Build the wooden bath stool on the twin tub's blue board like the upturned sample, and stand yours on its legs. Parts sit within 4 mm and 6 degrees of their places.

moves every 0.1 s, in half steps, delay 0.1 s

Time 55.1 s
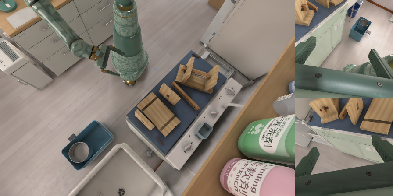C573 R478671346583555494481518404110e400586384 L539658469478552418405506529110e522608578

hold
B500498499
B501494495
B503489490
B505482485
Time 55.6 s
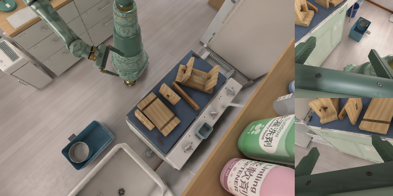C573 R476671345583555493480518404110e399586384 L538658468477552418405506530110e522608577

B506476480
B507471475
B508466470
B509461466
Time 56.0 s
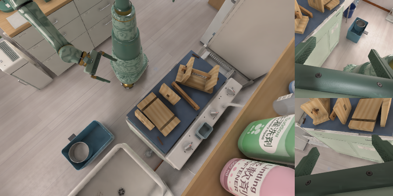C573 R464671334583555488474518405110e391586379 L534658453472552419407506536110e525608565

B509457464
B510453460
B511450457
B511448456
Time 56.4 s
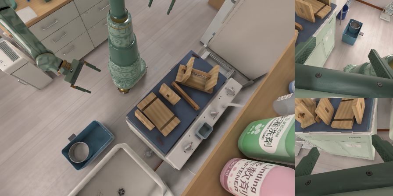C573 R442671318581555479464518409110e375586370 L525658428463552423412506546110e528608541

B511446455
B512446454
B512446454
B512446454
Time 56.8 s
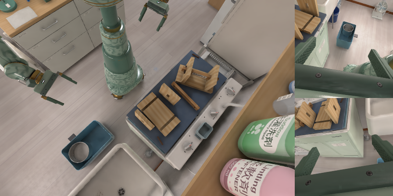C573 R413671301577555468452518414110e354586362 L509658399453552429419506558110e528608511

B511447455
B511449457
B511451458
B510454461
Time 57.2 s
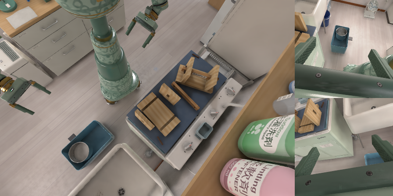C573 R382671289572555459441518421110e332586357 L491658373444552436427506568110e524608482

B509458464
R502498502 B508462468
B508467472
B507473477
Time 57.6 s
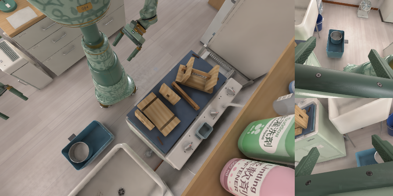C573 R358672282568555451433518428110e314586355 L474658355438552442434506575110e519608458

B505478481
B504484486
B503490491
hold
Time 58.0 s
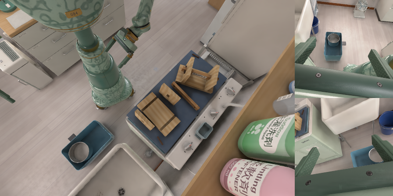C573 R345672279565555448430518431110e304586355 L465658346435552445438506578110e514608446

hold
hold
R502500502 L502502502
R498506500e500508502 L498506500e506504498
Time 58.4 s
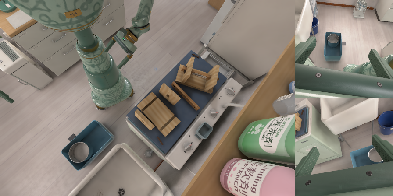C573 R345671280565555448430518431110e303586355 L465658346435552445438506579110e514608444

R498516498e502518506 L498514498e512510495
R500522500e502528506 L500520498e514518495
R502526500e502534506 L502528500e512524495
R500534500e502540506 L502536502e510532497
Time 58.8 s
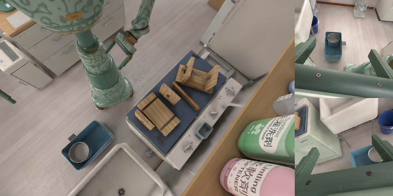C573 R345675279565555448430518431110e303589355 L465661346435552445438506579110e516610444

R500542500e502546504 L500542502e510536497
R500550500e506552504 L498548500e508540495
R500552500e508554503 L500550498e506540494
R500546500e504548504 L502546500e506540496
